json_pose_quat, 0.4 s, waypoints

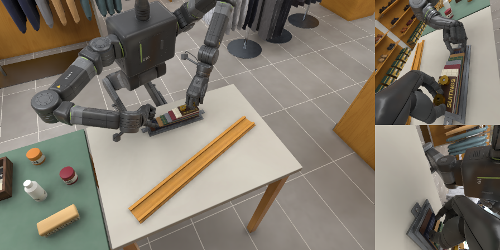R 366 -186 33, 16 60 -78, -96 26 0, 13, tips 14 27 124, 15 67 125, 6 43 73, -10 41 65, -21 40 59. L 416 -7 72, -1 1 -100, -41 91 1, 18, tips 16 -30 124, 24 -62 125, 6 -63 125, -10 -40 64, -21 -40 58. Base. Camera 1026 -527 872, -50 40 -76, 63 78 0
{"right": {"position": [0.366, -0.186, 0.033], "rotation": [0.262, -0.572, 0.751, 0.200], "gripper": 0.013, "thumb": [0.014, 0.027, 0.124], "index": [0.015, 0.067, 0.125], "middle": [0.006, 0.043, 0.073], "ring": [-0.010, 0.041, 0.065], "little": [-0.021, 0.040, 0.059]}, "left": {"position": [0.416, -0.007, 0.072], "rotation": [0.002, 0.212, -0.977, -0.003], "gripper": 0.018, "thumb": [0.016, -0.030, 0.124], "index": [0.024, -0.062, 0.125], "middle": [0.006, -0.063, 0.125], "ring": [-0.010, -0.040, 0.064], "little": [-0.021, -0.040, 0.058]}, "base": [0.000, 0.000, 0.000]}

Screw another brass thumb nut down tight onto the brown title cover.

{"right": {"position": [0.367, -0.185, 0.029], "rotation": [0.260, -0.574, 0.752, 0.196], "thumb": [0.015, 0.027, 0.124], "index": [0.015, 0.066, 0.125], "middle": [0.006, 0.043, 0.072], "ring": [-0.010, 0.041, 0.064]}, "left": {"position": [0.418, -0.007, 0.072], "rotation": [0.004, -0.141, -0.990, -0.001], "gripper": 0.002, "thumb": [0.018, -0.059, 0.112], "index": [0.022, -0.048, 0.120], "middle": [0.005, -0.050, 0.119], "ring": [-0.010, -0.040, 0.060], "little": [-0.021, -0.040, 0.054]}}
